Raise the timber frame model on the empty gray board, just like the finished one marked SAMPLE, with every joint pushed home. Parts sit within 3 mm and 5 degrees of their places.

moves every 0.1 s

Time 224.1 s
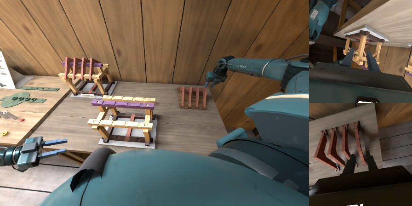C548 R597618397503597526600500491032e607539313 L398622295583540538459501591038e371559215 E475548

R498518509
R498525510e484507515
R499526509501500500500
R501521507
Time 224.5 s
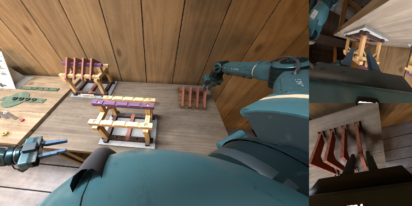C548 R596628401502597526600501491032e601543318 L398622295583540538459501591038e371559215 E475548

R501515504
R500508503
hold
hold
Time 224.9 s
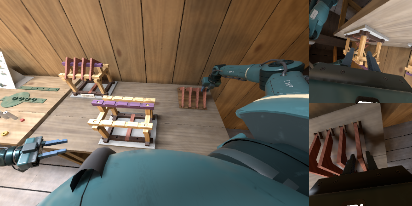C548 R597632402502596526600501491032e598545320 L398622295583540538459501591038e371559215 E475548

R500500500500500500468
hold
hold
hold
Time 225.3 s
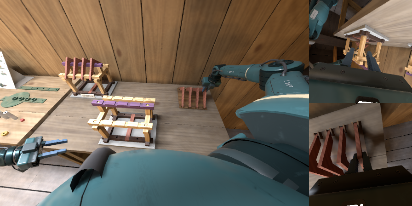C548 R597632402502596526600501491012e598545320 L398622295583540538459501591038e371559215 E475548

hold
hold
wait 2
R500496500
R499489500
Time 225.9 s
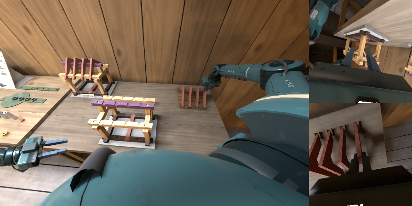C548 R597631402502596526600501491011e598545320 L398622295583540538459501591038e371559215 E475548

R499476499
R496466497
R488460492
R480460486
